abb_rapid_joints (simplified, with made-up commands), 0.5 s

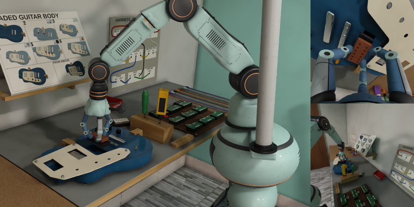R joints -22 37 94 -4 42 -39, 490 204 55, 1 1 -100, 45 89 1, 37, tips 0 -34 146, 19 13 145, -18 13 145. Torso joints 290. Base. Camera 53 1299 626, 19 -92 -34, -97 -23 7
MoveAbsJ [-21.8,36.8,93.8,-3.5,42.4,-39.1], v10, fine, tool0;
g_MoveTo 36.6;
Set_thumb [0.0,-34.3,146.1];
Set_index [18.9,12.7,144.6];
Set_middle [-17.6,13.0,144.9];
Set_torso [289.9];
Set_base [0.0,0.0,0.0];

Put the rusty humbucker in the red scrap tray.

MoveAbsJ [-9.6,31.4,101.6,-1.1,37.4,-34.5], v300, fine, tool0;
g_MoveTo 21.8;
Set_thumb [0.0,-22.9,142.9];
Set_index [16.9,4.4,142.7];
Set_middle [-15.7,3.5,142.6];
Set_base [0.1,0.0,0.0];
